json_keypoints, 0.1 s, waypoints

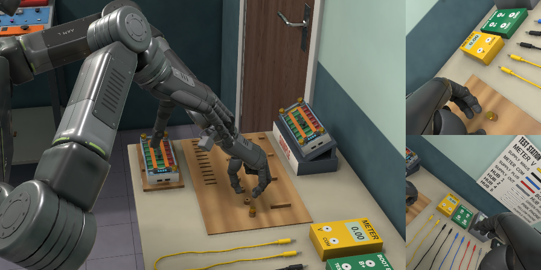R 435 -230 357, 0 0 -100, 100 0 0, 96, tips 15 -12 123, 21 106 124, 4 106 125, -13 107 122, -28 104 102. L 604 -10 65, -1 0 -100, -94 35 1, 23, tips 15 -28 124, 24 -66 125, 6 -66 126, -10 -40 66, -22 -39 59. Base. Camera 300 -1028 856, 16 84 -52, 98 -19 0
{"right": {"points": [434.4, -230.0, 477.4, 376.6, -230.0, 357.4, 492.6, -229.9, 357.5], "thumb": [15.0, -12.0, 123.1], "index": [21.1, 105.6, 124.2], "middle": [4.0, 106.2, 125.3], "ring": [-12.5, 106.7, 121.6], "little": [-28.1, 104.4, 102.2]}, "left": {"points": [605.3, -10.4, 185.4, 584.5, -2.6, 65.5, 624.4, -17.5, 65.2], "thumb": [15.1, -28.0, 124.2], "index": [24.0, -65.7, 125.4], "middle": [6.0, -65.6, 125.7], "ring": [-9.8, -40.2, 66.3], "little": [-21.5, -39.2, 59.3]}, "base": [0.0, 0.0, 0.000]}

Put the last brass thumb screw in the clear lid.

{"right": {"points": [434.7, -229.1, 477.5, 376.5, -229.2, 357.6, 492.5, -229.2, 357.4]}, "left": {"points": [613.4, -27.4, 166.3, 593.2, -21.5, 46.3, 633.6, -32.7, 46.3], "thumb": [15.3, -27.9, 124.2], "index": [24.0, -65.6, 125.4], "ring": [-9.9, -39.9, 66.0], "little": [-21.3, -39.3, 59.3]}, "base": [-0.5, -0.3, 0.000]}
